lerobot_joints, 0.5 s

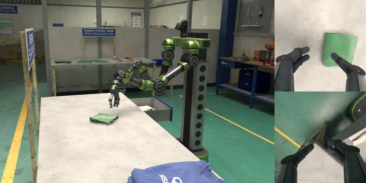R joints 15 6 142 -13 -98 -159, 470 -340 883, 25 0 -97, -74 64 -19, 34, tips 0 -26 146, 12 26 146, -12 25 147. L joints 8 54 61 -31 -76 -141, 796 396 886, 10 12 -99, 64 75 16, 56, tips 0 37 145, 12 -36 147, -12 -36 147. Torso joints 441. Base. Camera 1231 2202 1441, -31 -92 -23, -95 32 1
{"right_j1.pos": 14.8, "right_j2.pos": 6.3, "right_j3.pos": 142.4, "right_j4.pos": -13.3, "right_j5.pos": -98.0, "right_j6.pos": -159.3, "right_grip.pos": 27, "right_thumb_x.pos": 0.0, "right_thumb_y.pos": -25.8, "right_thumb_z.pos": 145.8, "right_index_x.pos": 11.5, "right_index_y.pos": 25.5, "right_index_z.pos": 146.4, "right_middle_x.pos": -11.5, "right_middle_y.pos": 25.3, "right_middle_z.pos": 146.6, "left_j1.pos": 8.3, "left_j2.pos": 53.5, "left_j3.pos": 60.8, "left_j4.pos": -31.1, "left_j5.pos": -75.5, "left_j6.pos": -141.3, "left_grip.pos": 45, "left_thumb_x.pos": 0.0, "left_thumb_y.pos": 37.0, "left_thumb_z.pos": 145.1, "left_index_x.pos": 11.5, "left_index_y.pos": -36.3, "left_index_z.pos": 146.7, "left_middle_x.pos": -11.5, "left_middle_y.pos": -36.2, "left_middle_z.pos": 146.6, "t1.pos": 440.8, "forward.pos": 0.0, "left.pos": 0.0, "turn_left.pos": 0.0}

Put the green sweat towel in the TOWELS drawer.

{"right_j1.pos": 14.8, "right_j2.pos": 6.2, "right_j3.pos": 142.4, "right_j4.pos": -13.4, "right_j5.pos": -97.9, "right_j6.pos": -159.3, "right_grip.pos": 27, "right_thumb_x.pos": 0.0, "right_thumb_y.pos": -25.9, "right_thumb_z.pos": 145.7, "right_index_x.pos": 11.5, "right_index_y.pos": 25.8, "right_index_z.pos": 146.3, "right_middle_x.pos": -11.5, "right_middle_y.pos": 25.6, "right_middle_z.pos": 146.5, "left_j1.pos": 8.9, "left_j2.pos": 57.6, "left_j3.pos": 51.3, "left_j4.pos": -32.0, "left_j5.pos": -71.0, "left_j6.pos": -138.2, "left_grip.pos": 45, "left_thumb_x.pos": 0.0, "left_thumb_y.pos": 37.7, "left_thumb_z.pos": 145.2, "left_index_x.pos": 11.5, "left_index_y.pos": -36.2, "left_index_z.pos": 146.8, "left_middle_x.pos": -11.5, "left_middle_y.pos": -36.2, "left_middle_z.pos": 146.6, "t1.pos": 440.8, "forward.pos": -0.1, "left.pos": 0.0, "turn_left.pos": 0.0}
